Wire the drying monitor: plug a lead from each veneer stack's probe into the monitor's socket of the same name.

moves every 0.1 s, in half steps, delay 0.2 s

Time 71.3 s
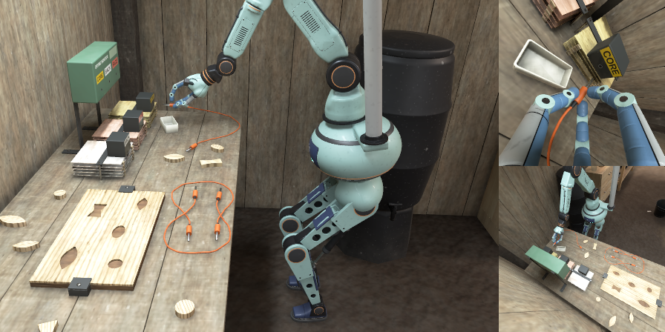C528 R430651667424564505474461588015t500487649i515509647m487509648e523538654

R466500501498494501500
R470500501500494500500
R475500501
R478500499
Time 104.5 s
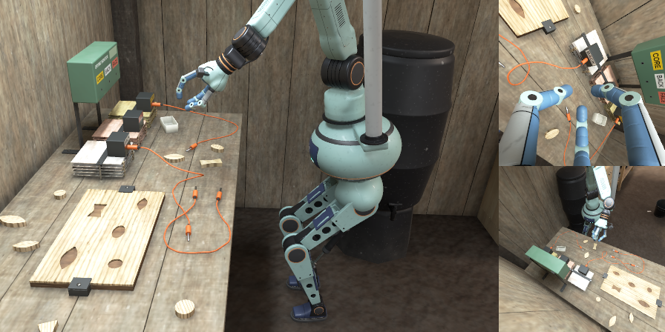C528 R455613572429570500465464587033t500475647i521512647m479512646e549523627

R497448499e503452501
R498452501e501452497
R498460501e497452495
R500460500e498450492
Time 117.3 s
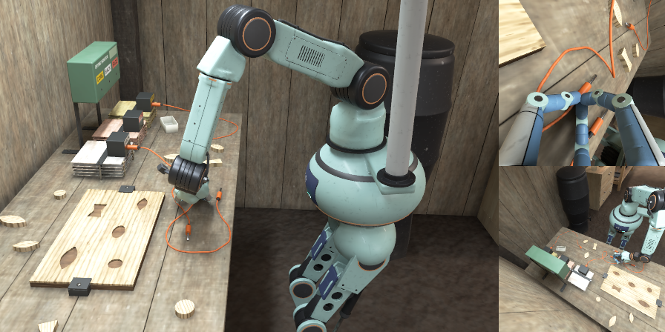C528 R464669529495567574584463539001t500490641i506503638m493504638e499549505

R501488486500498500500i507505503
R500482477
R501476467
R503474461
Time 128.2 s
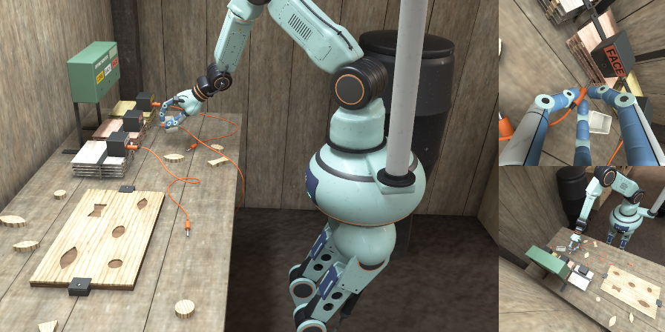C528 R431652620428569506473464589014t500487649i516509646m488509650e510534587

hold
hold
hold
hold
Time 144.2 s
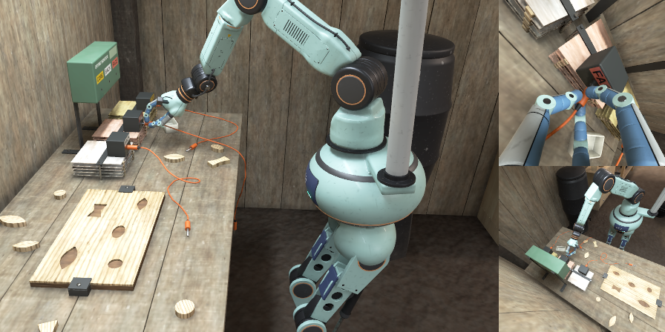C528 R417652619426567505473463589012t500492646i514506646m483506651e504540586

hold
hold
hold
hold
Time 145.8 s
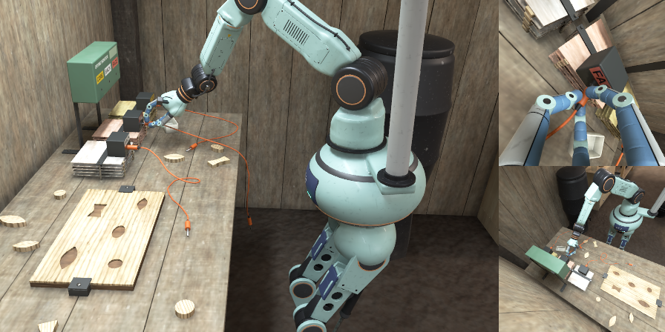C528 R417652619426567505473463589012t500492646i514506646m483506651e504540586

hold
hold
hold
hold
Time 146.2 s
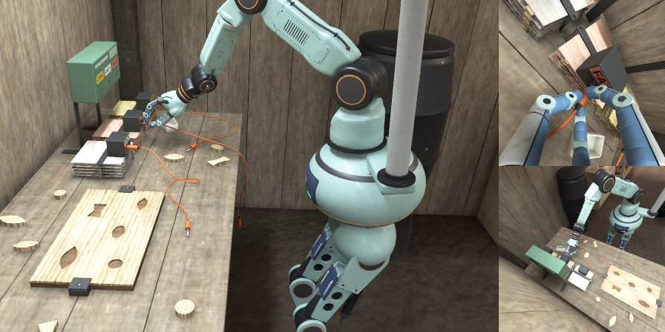C528 R417652619426567505473463589012t500492646i514506646m483506651e504540586

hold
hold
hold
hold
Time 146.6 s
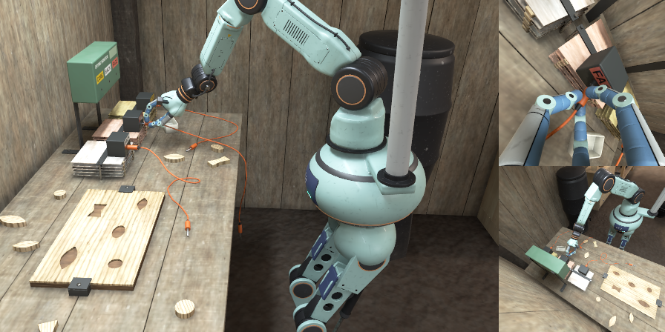C528 R417652619426567505473463589012t500492646i514506646m483506651e504540586

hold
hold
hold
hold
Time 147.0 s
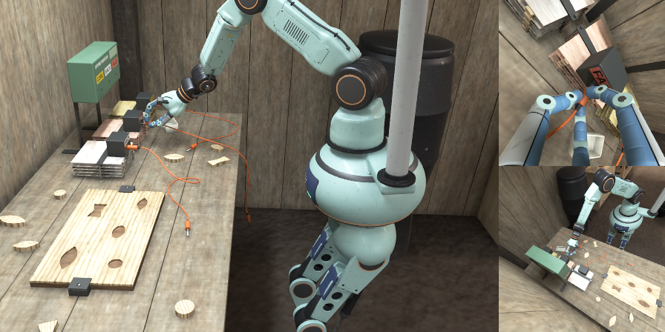C528 R417652619426567505473463589012t500492646i514506646m483506651e504540586

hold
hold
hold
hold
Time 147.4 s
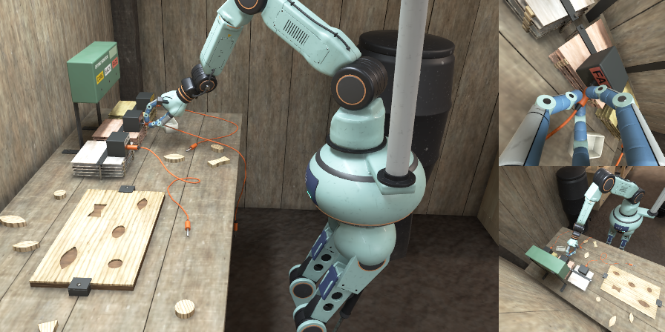C528 R417652619426567505473463589012t500492646i514506646m483506651e504540586

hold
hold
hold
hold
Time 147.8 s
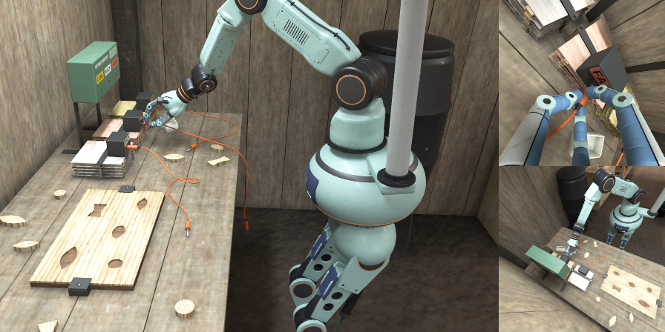C528 R417652619426567505473463589012t500492646i514506646m483506651e504540586

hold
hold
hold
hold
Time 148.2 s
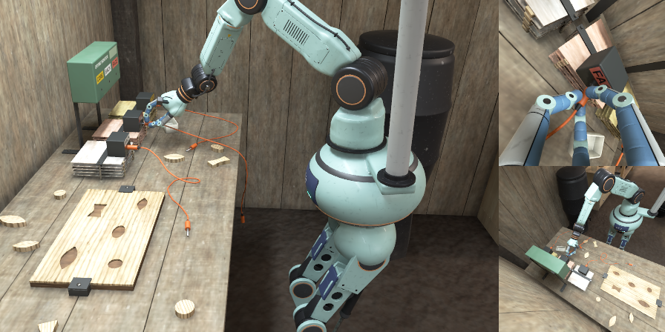C528 R417652619426567505473463589012t500492646i514506646m483506651e504540586

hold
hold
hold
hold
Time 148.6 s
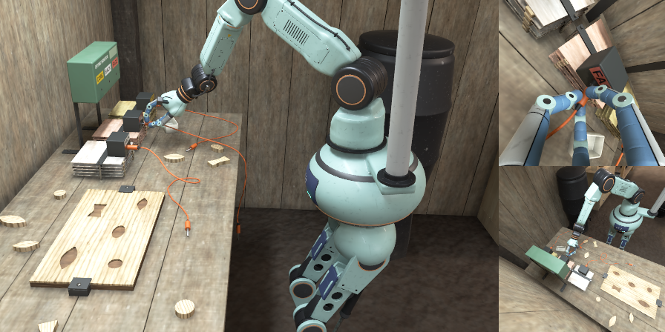C528 R417652619426567505473463589012t500492646i514506646m483506651e504540586

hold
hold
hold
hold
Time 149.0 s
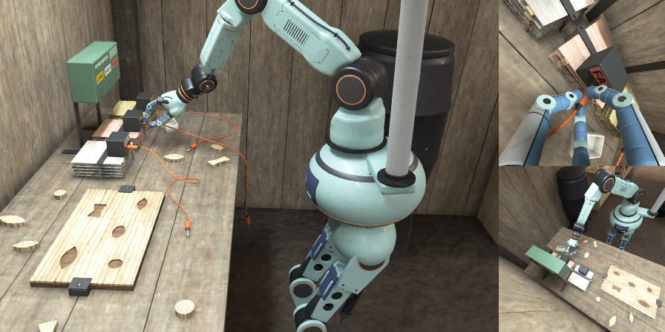C528 R417652619426567505473463589012t500492646i514506646m483506651e504540586

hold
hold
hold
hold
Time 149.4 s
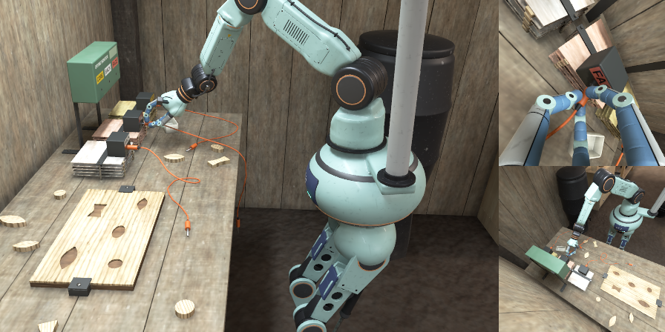C528 R417652619426567505473463589012t500492646i514506646m483506651e504540586

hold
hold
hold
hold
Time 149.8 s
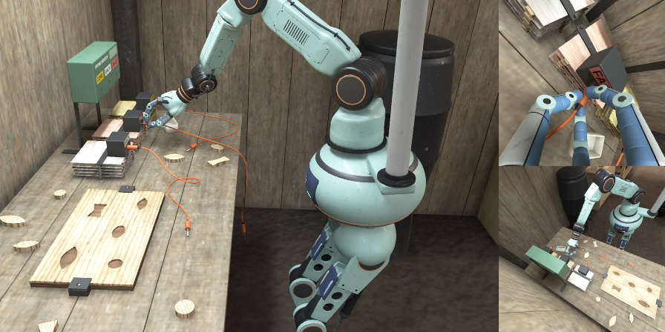C528 R417652619426567505473463589012t500492646i514506646m483506651e504540586

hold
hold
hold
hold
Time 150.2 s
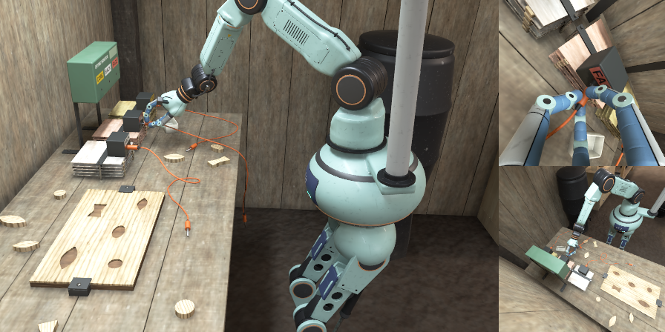C528 R417652619426567505473463589012t500492646i514506646m483506651e504540586

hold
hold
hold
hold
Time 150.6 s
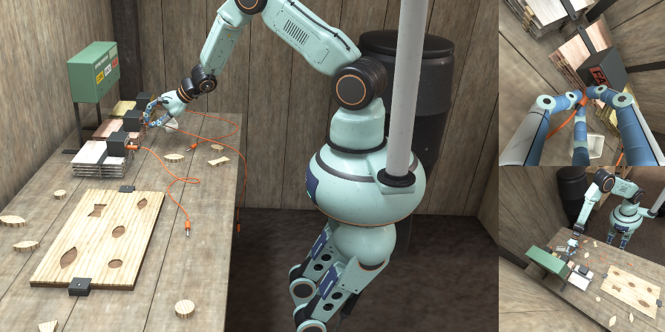C528 R417652619426567505473463589012t500492646i514506646m483506651e504540586

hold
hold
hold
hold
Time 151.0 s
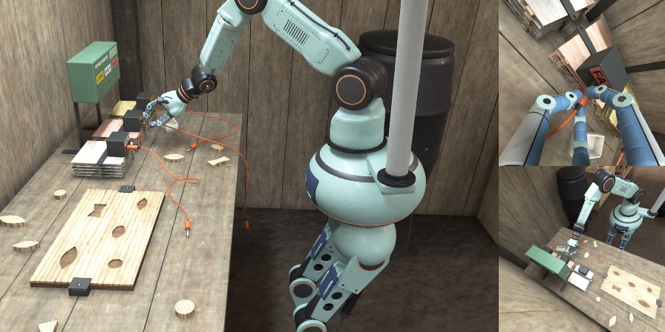C528 R417652619426567505473463589012t500492646i514506646m483506651e504540586

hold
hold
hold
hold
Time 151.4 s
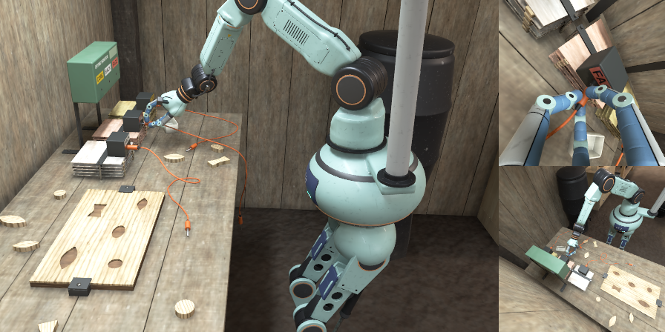C528 R417652619426567505473463589012t500492646i514506646m483506651e504540586

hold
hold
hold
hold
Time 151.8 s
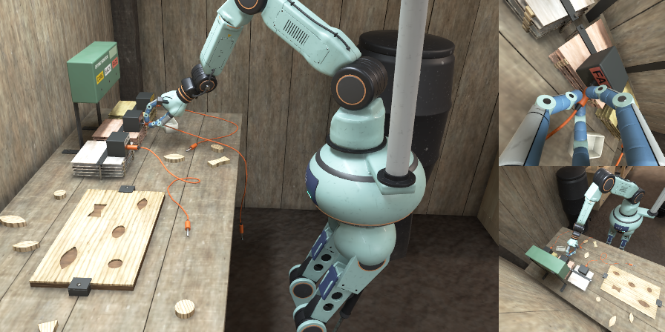C528 R417652619426567505473463589012t500492646i514506646m483506651e504540586

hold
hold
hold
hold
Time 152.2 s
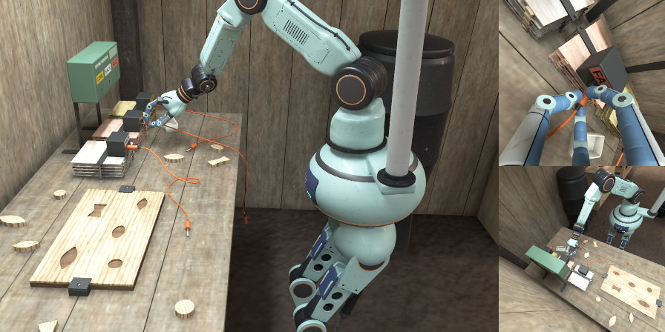C528 R417652619426567505473463589012t500492646i514506646m483506651e504540586

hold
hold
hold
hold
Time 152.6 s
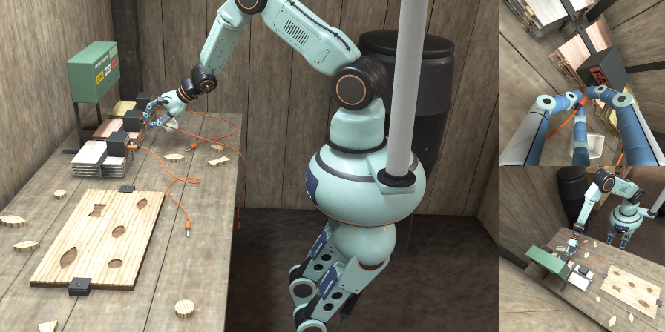C528 R417652619426567505473463589012t500492646i514506646m483506651e504540586

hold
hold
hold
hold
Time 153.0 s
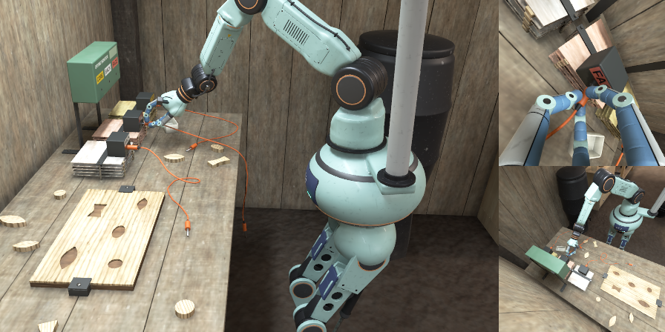C528 R417652619426567505473463589012t500492646i514506646m483506651e504540586

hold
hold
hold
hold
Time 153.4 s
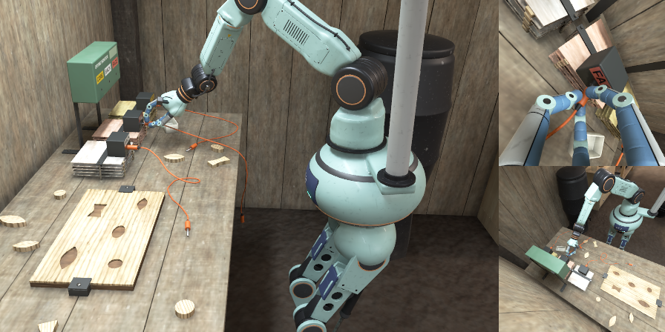C528 R417652619426567505473463589012t500492646i514506646m483506651e504540586

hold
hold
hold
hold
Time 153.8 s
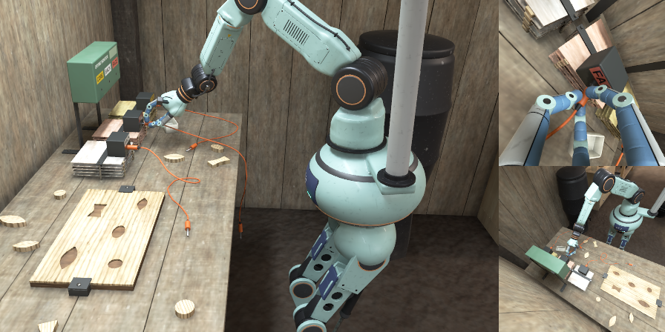C528 R417652619426567505473463589012t500492646i514506646m483506651e504540586

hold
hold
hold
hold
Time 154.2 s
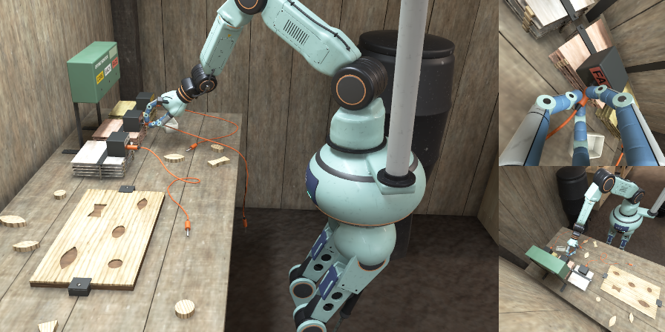C528 R417652619426567505473463589012t500492646i514506646m483506651e504540586

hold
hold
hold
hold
